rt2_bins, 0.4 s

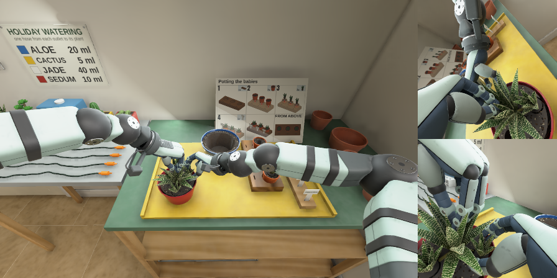R 507 43 96, -11 66 -74, 96 25 8, 37, tips 12 15 105, 20 64 105, 5 64 105, -8 34 55. L 487 79 141, 5 3 -100, -33 94 1, 0, tips 14 -37 104, 20 -44 105, 5 -41 105, -8 -35 51. Base. Camera 140 -5 550, 76 -4 -64, -6 -100 0

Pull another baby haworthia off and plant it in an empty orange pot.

0 128 128 128 128 128 128 167 128 132 128 128 124 128 128 124 128 128 128 128 128 128 128 128 128 128 255 130 112 119 126 136 124 127 136 123 128 128 126 128 128 128
